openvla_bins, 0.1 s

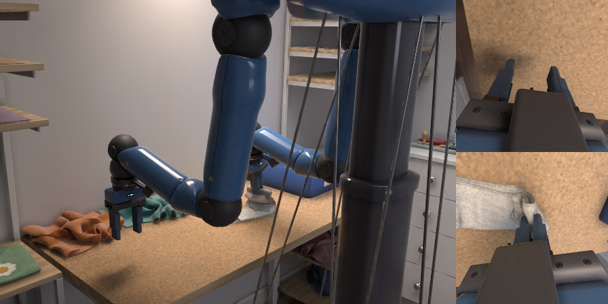R 102 130 1611, 14 88 45, 52 -45 72, 8. L -267 208 1239, -2 97 25, 71 -17 68, 54. Base. Camera 615, 1 -97 -26

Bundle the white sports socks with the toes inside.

125 129 124 135 139 125 12 128 128 128 128 128 128 147 128 128 128
